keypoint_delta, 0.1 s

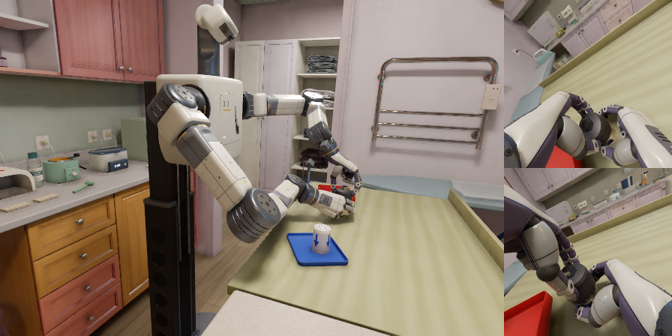R 334 367 981, 56 50 66, 76 0 -65, 48, tips 16 15 124, 25 78 125, 7 78 125, -10 42 56, -22 42 51. L 337 310 985, -1 100 -1, -98 0 19, 48, tips 14 -13 125, 25 -76 125, 7 -77 125, -10 -43 56, -22 -42 51. Base. Camera 1281, 1 23 97, 100 -3 0

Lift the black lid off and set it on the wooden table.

R501501500512501489489501508t504546483i497474493m498477493r500499500l501499500 L499499497518501473486500532t507453484i496524494m499524491r500500500l500500500 B500500500
